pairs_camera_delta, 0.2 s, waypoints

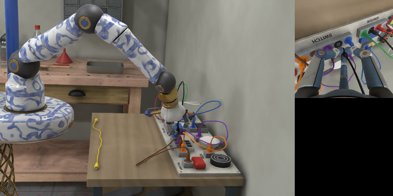R 116 126 1396, 22 71 66, 50 -67 55, 6, tips 0 -10 144, 10 6 145, -11 6 145. Base. Camera 562, 6 -96 -27

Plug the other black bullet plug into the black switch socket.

position x=-2 y=+0 z=-1 rotation rx=-0.2 ry=+0.2 rz=+0.1 grip=+2 thumb thumb_x=+0 thumb_y=+14 thumb_z=-8 index index_x=-27 index_y=-10 index_z=-20 middle middle_x=+26 middle_y=-11 middle_z=-18 | base forward=+0 left=+0 turn_left=+0.0
